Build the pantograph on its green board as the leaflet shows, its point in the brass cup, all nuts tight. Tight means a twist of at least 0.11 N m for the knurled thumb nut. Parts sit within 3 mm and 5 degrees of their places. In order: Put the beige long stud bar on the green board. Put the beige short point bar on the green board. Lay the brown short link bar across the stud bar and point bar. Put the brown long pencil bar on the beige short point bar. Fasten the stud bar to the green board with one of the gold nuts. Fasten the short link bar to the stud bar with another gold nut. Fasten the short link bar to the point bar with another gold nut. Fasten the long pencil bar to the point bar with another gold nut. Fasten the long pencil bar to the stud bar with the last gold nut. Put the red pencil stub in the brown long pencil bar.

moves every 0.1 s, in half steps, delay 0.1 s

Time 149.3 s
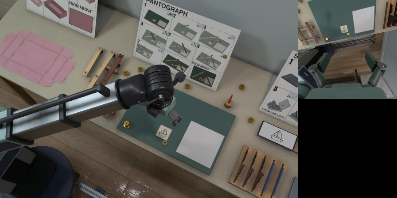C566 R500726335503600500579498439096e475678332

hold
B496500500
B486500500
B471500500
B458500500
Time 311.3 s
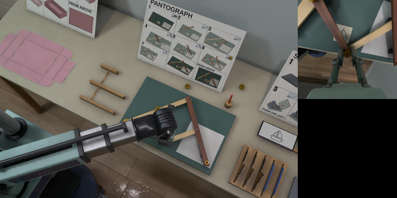C566 R502792332500600500597500478022e478735325

hold
hold
hold
hold
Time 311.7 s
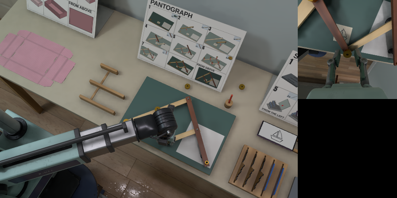C566 R502792332500600500597500477040e478735325

hold
R501484501500496500500
R504468507500490500500
R512456527500464500500
R520454550500436500500
R528468573500408500500
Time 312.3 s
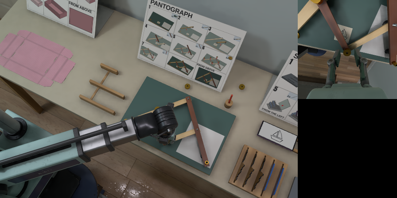C566 R503787334500600500599500488040e479730328

R535482586500390500500
R538492591500382500500
R539498596500376500500
R539500596500374500500
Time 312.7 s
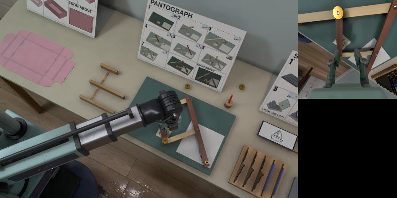C566 R508784347500600500589500545040e485728340

R539500598500374500500
R539500598500374500500
R540500597501374501500
R540500597501374501500
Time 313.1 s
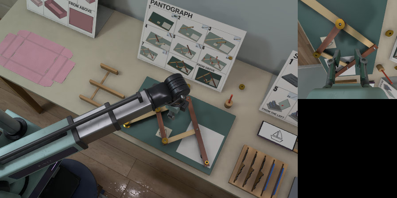C566 R514784363501600500540500592040e492728354

R539500596500374500500
R537500597500374500500
R539500596500374500500
R540502597500374500500
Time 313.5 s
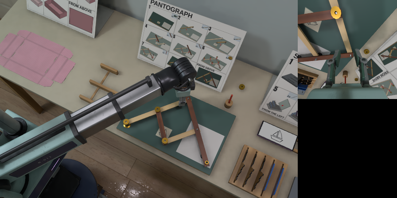C566 R520784378500600500472500596040e499728368

R540506594500376500500
R535526586500388500500
R529546574500404500500
R520556550500434500500
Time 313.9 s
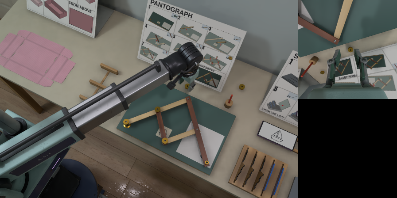C566 R527786393500600499419500559040e506731381

R511554529500462500500
R504536510
hold
hold
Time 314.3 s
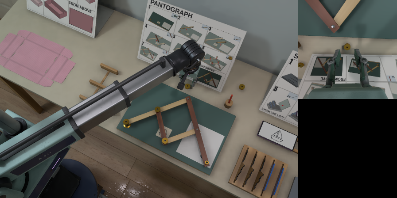C566 R528794398500600499408500539040e507737385

R500502500
hold
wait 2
R501512501501500501500
R501526501
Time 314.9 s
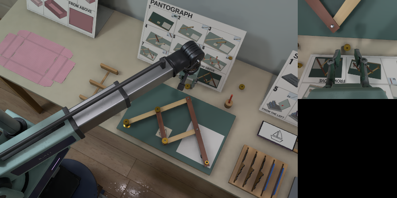C566 R528794398500600500408500539040e507737385

R503538500
R501544501
R501544501
R500540500
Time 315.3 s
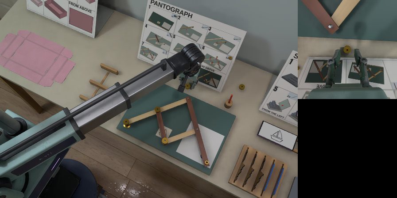C566 R529800398500600500408500539040e508743385

R500526500
hold
hold
hold
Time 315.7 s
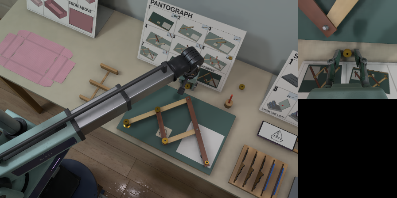C566 R529804398500600500408500539040e508746385

R500502500500500500460
hold
R500500500
hold
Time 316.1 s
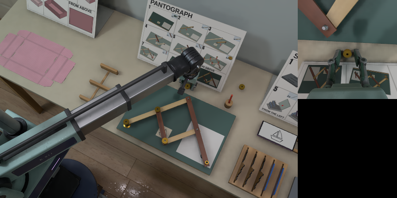C566 R529804398500600500408500539023e508746385

hold
hold
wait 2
R500482500
R500458497
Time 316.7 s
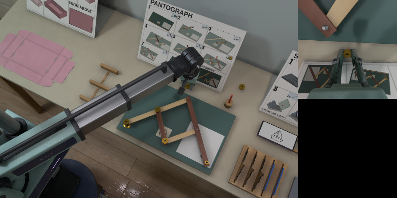C566 R529804398500600500408500539022e508746385

R502426487500488500500
R502402473500472500500
R507400444500440500500
R508414415500410500500
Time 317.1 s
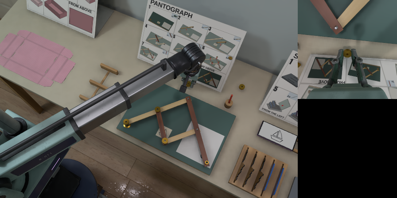C566 R529791394500600500404500526022e508734381

R511442393500386500500
R513468380500374500500
R513486374500368500500
R514496373500364500500
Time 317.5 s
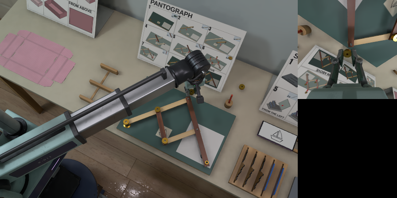C566 R531784376500600500407500463022e509728365

R513498372499364499500
R514500373499364499500
R513500380499370499500
R511500390500380500500
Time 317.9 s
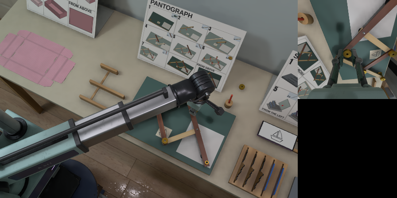C566 R533783356500600500457500410022e510728347

R509502411500404500500
R507504435500430500500
R504504463500458500500
hold
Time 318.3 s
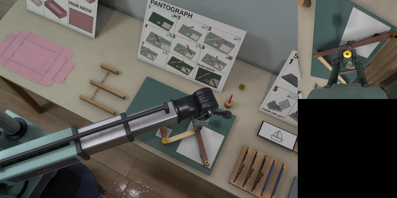C566 R535784344500600500500500400022e511728337

R500502494
hold
hold
hold
hold
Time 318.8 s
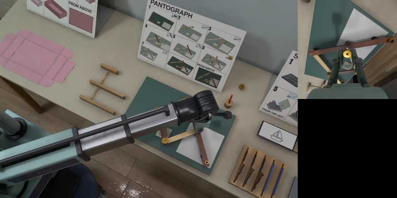C566 R535784344500600500503500400022e511728336

R500506500
R501514499499500499500
R501520499
R501522499
R500520500
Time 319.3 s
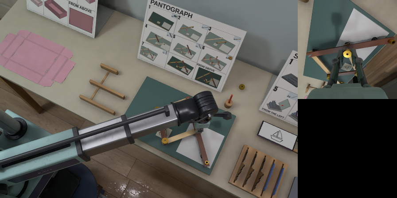C566 R535787343500600500503500400022e511730336

R500518500
R500516500
R500516500
R500514500
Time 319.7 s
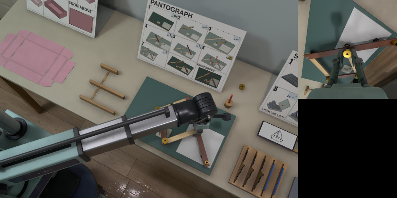C566 R535790343500600500503500400022e511733336

R500512500
hold
hold
hold
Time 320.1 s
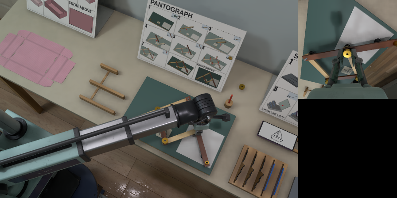C566 R535791343500600500504500400022e511734336

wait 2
R500502503500546500500
R498502504500594500500
R500502506500634500500
R498502504501652499500
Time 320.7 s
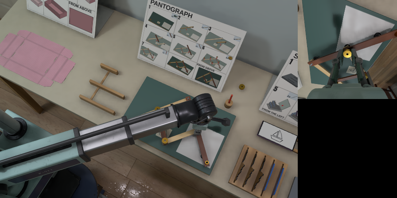C566 R535791344500600500466500406022e511734337

R500502503501658499500
R500502503501662499500
R501502501501662499500
R500500500501664499500
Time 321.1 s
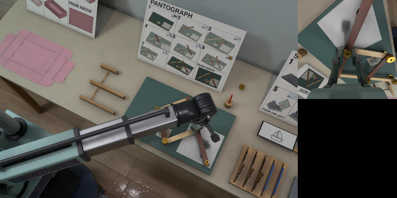C566 R535791344500600500406500466022e511734337

R500500500501664499500
R500500500501664499500
R500500500501664499500
R500500500500664500500
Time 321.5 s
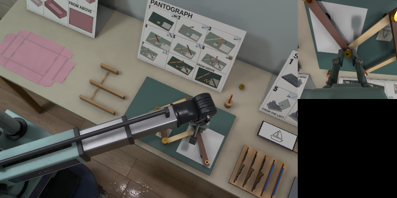C566 R535791344500600500415500553022e511734337

R500500500500664500500
R500500500500662500500
R500500500501662499500
R500500500501664499500
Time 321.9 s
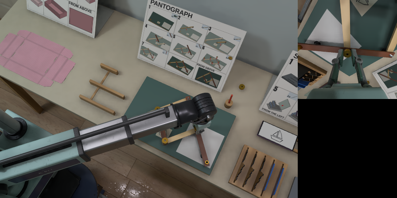C566 R535791344500600500488500599022e511734337

R500500500500664500500
R500500500500664500500
R500500500501664499500
R500500500501664499500
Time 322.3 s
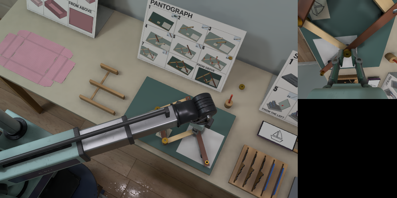C566 R535791344500600500561500579022e511734337

R500500500501664499500
R500500500501664499500
R500500500501664499500
R500500500501664499500
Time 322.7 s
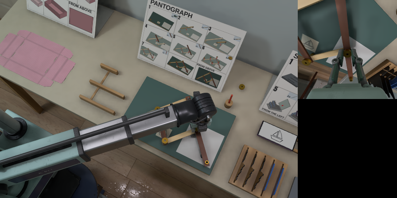C566 R535791344500600500599500490022e511734337

R500500500501662499500
R500500500501654499500
R500500500501614499500
hold
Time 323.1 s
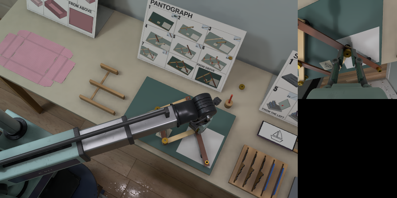C566 R535791344501600500560500420022e510734337

R500500500500528500500
R500500500500510500500
hold
hold
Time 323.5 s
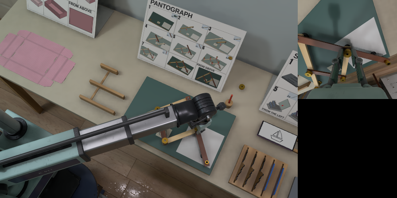C566 R535791344501600500550500413022e510734337

hold
R500500500500452500514
R500500500500402500511
R500500500499362501500
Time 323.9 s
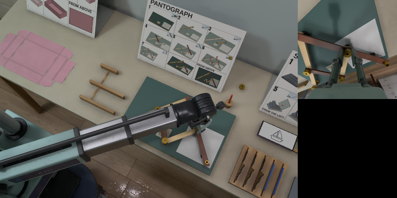C566 R535791344500600500566500425023e511734337

R500500500499344501500
R501500501500338500500
R500500500500336500500
R500500500500336500500
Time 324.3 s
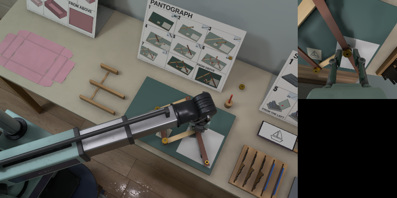C566 R535791344500600500600500490033e511734337

R500500500500336500500
R500500500500336500500
R500500500500336500500
R500500500499336501500
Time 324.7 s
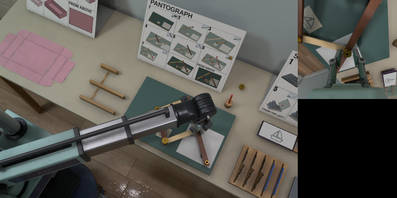C566 R535791344500600500561500579033e511734337

R500500500499336501500
R500500500500336500500
R500500500500338500500
R500500500500338500500
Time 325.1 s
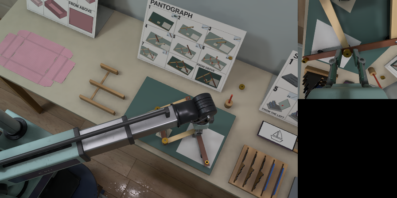C566 R535791344500600500487500599033e511734337

R500500500499336499500
R500500500499336499500
R500500500500336500500
R500500500499336501500
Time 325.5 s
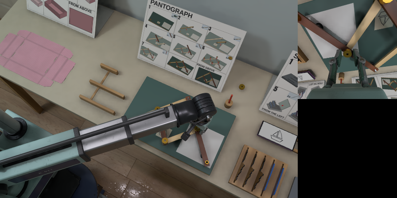C566 R535791344501600500409501542033e510734337

R500500500499336501500
R500500500500336500500
R500500500500336500500
R500500500500336500500
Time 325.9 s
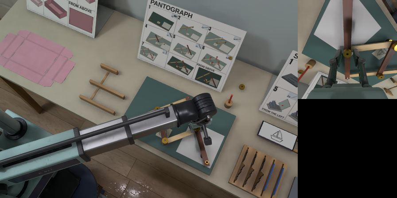C566 R535791344500600500411500455033e511734337

R500500500500344500467
R500502500500386500500
R500502500500442500500
R500502500500522500500
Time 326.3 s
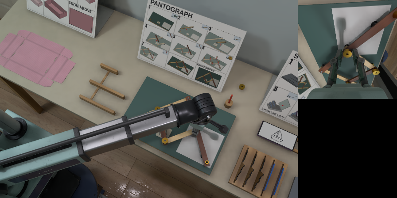C566 R535791344500600500459500409024e511734337

R500502500500588500500
R500502500500632500500
R500502500500654500500
R500502500500660500500
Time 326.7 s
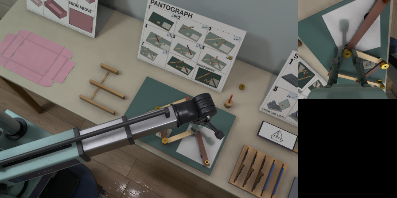C566 R535791344500600500416500446024e511734337

R500502500500662500500
R500502500500664500500
R500502500500664500500
R500502500500664500500
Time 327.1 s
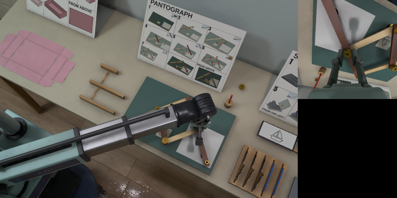C566 R535791344500600500405500532024e511734337

R500500500500664500500
R500500500500664500500
R500500500501664499500
R500500500501664499500
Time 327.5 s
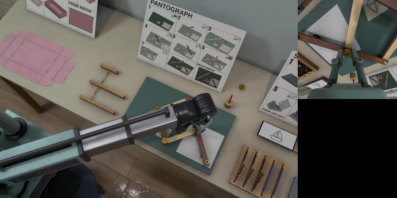C566 R535791344500600500466500594024e511734337

R500500500500664500500
R501500501500664500500
R501500501500664500500
R500500500501664499500
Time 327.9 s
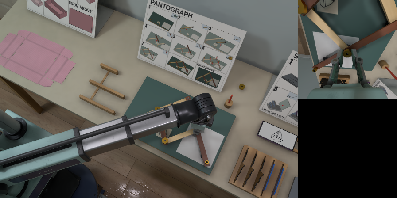C566 R535791344500600500552500585024e511734337

R500500500501664499500
R500500500501664499500
R500500500500664500500
R500500500500664500500
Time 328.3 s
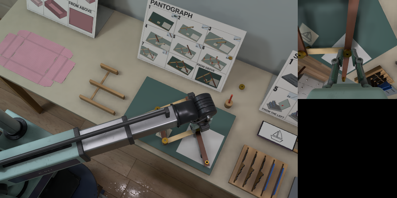C566 R535791344500600500599500513024e511734337

R500500500500656500500
R500500500500614500500
R500500500500566500500
hold
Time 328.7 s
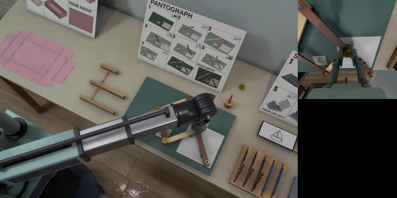C566 R535791344500600500585500447024e511734337

hold
hold
hold
R500500500500450500515
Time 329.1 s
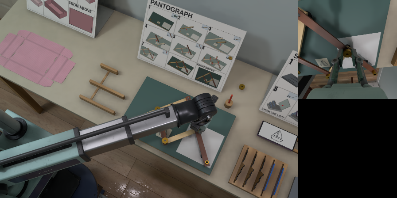C566 R535791344500600500582500443024e511734337

R500500500500400500509
R500500500500360500500
R500500500500346500500
R500500500500340500500
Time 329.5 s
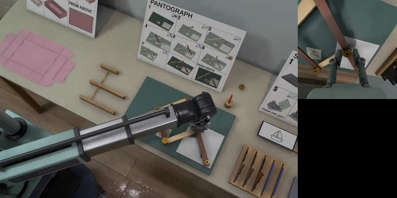C566 R535791344500600500600500491033e511734337

R500500500500338500500
R500500500500336500500
R500500500500336500500
R500500500500336500500
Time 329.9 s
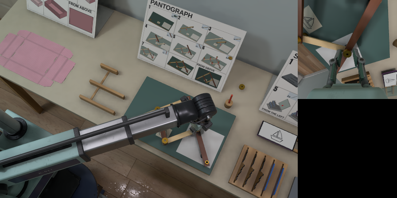C566 R535791344500600500561500579033e511734337

R500500500500336500500
R500500500500336500500
R500500500499336499500
R500500500499336499500
